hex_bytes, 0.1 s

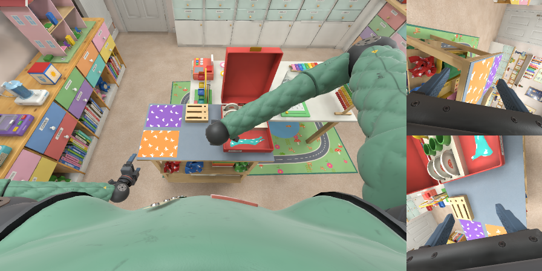R 58 670 399, 2 84 54, -6 54 -84, 83. L -386 861 303, 1 50 87, 0 -87 50, 95. Base. Head 0 60. Camera 1652, 0 87 49, 100 0 0

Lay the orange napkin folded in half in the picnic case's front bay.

71C89083187C7EB7D93468027DF82680080080022D800800800800800
